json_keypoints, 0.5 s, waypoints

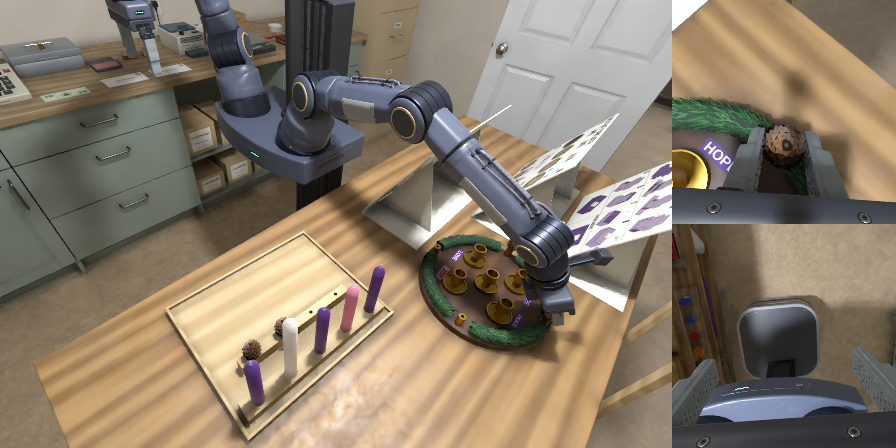R 372 -58 336, 0 0 -100, 0 -100 0, 110. L 47 909 66, -33 42 -85, 79 61 0, 31. Base. Camera 667 812 643, -55 -46 -69, -70 71 9
{"right": {"points": [372.6, -57.5, 456.3, 372.4, 7.4, 336.2, 372.4, -122.6, 336.4]}, "left": {"points": [86.3, 858.6, 167.3, 67.3, 924.7, 65.8, 27.3, 893.8, 65.7]}, "base": [0.0, 0.0, 0.000]}

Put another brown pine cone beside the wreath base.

{"right": {"points": [372.2, -57.7, 456.4, 372.1, 7.2, 336.4, 372.1, -122.8, 336.4]}, "left": {"points": [86.3, 858.5, 167.1, 73.1, 929.0, 65.7, 22.0, 889.5, 65.4]}, "base": [-0.2, 0.2, -0.001]}
